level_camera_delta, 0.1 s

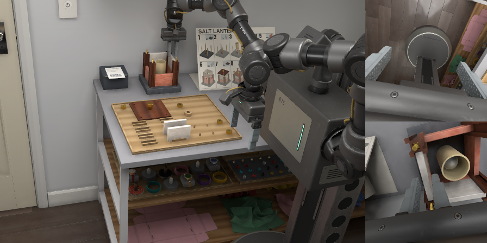R 15 814 1948, 0 100 0, -95 0 -32, 20. L 226 674 1062, 0 100 0, -33 0 94, 110. Base. Camera 982, 4 52 85, 100 -8 0

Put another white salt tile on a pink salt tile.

R502465475500490500500 L500500499500500500500 B500500500
